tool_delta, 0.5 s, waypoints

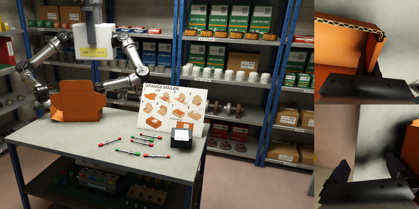R -771 734 1528, -3 100 0, 100 3 7, 94. L -391 719 1556, 0 100 0, 100 0 7, 9. Base. Camera 759, 1 39 92, 100 -2 0

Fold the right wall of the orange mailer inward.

R500519482500500500500 L500500501500500500491
